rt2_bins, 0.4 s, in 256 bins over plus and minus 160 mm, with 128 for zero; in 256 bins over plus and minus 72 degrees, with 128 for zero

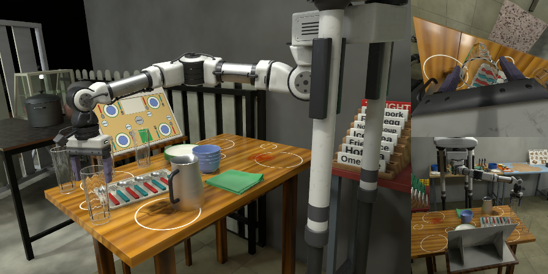R 621 503 880, 0 0 -100, 85 52 0, 86. Base. Camera -231 838 1216, 71 -65 -27, -68 -73 -5

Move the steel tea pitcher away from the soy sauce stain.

0 116 104 177 128 128 127 0 128 128 128
